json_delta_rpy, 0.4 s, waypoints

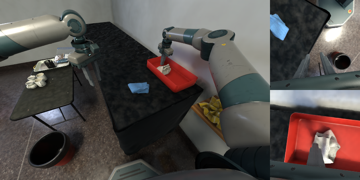R 824 -448 61, 16 -9 -98, -97 -22 -13, 0. L 572 85 182, 0 0 -100, -75 66 0, 39. Base. Head -14 46. Camera 134 -21 523, 67 -17 -72, -25 -97 0

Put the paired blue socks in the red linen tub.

{"right": {"position": {"x": -2.7, "y": -0.8, "z": -33.6}, "rotation": {"roll": -0.1, "pitch": 0.9, "yaw": -0.2}}, "left": {"position": {"x": 0.0, "y": 0.0, "z": -0.1}}, "base": {"forward": 0.0, "left": -0.1, "turn_left": 0.0}}
